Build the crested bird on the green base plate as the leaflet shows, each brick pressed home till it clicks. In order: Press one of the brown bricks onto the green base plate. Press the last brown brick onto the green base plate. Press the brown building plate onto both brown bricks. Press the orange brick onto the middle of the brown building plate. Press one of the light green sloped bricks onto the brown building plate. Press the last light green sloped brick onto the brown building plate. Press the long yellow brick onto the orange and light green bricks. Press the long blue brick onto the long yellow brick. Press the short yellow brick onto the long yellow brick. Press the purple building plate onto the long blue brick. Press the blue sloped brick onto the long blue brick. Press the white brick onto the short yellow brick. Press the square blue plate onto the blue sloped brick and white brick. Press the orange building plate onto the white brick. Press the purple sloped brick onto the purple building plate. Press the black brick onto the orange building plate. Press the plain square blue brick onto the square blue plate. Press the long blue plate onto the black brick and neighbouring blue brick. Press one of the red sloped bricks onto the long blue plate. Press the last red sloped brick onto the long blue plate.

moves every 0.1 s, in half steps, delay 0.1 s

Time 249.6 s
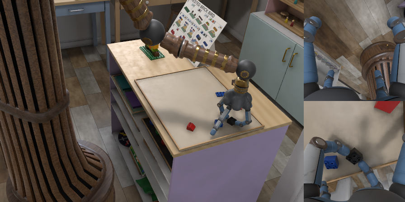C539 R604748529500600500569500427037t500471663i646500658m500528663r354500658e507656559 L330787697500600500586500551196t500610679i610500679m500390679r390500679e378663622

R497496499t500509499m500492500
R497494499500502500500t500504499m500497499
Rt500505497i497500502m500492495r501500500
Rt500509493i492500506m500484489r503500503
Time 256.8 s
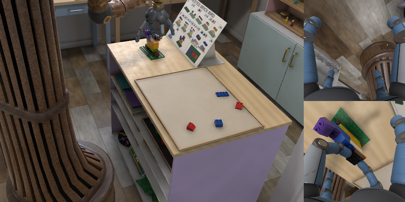C539 R516721677500600500545500411028t500477662i616500677m500525662r384500677e448653598 L330787698500600500586500551196t500610679i610500679m500390679r390500679e378663622

Rt500495500i505500497m500505500r495500497
Rt500495501i517500491m500505500r484500491
Rt500496502i521500488m500503501r480500488
R501494497t500498501i517500490r480500488
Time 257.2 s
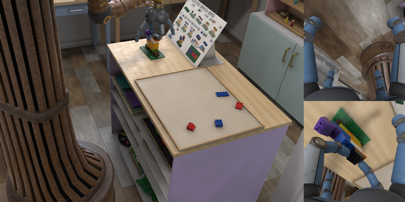C539 R516721677500600500545500411037t500472661i622500674m500529662r378500674e448653598 L330787698500600500586500551196t500610679i610500679m500390679r390500679e378663621

R501484497i513500490m500501501r485500490
R504472489t500499500i510500492r491500493
R511464475r496500496
R521464455500498500500r497500497
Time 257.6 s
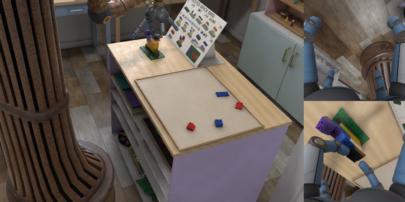C539 R516718677500600500545500411041t500470662i642500661m500531663r357500660e448653598 L330787698500600500586500551196t500610679i610500679m500390679r390500679e378663621

R532474430500492500500
R541488411500488500500i501500499
R549500396501484502500e518528448
R554510387499480503500
